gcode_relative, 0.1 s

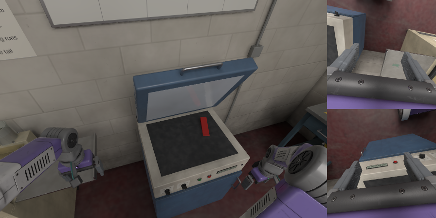R 204 -502 212, 0 0 -100, 0 100 0, 94. L 377 173 363, 0 0 -100, 0 100 0, 94. Camera 49 -24 948, 69 -21 -69, -29 -96 0

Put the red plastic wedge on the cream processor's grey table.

T1 G91 G1 X0.1 Y-0.2 Z-10.2
T2 G91 G1 X0.1 Y0.0 Z-10.2
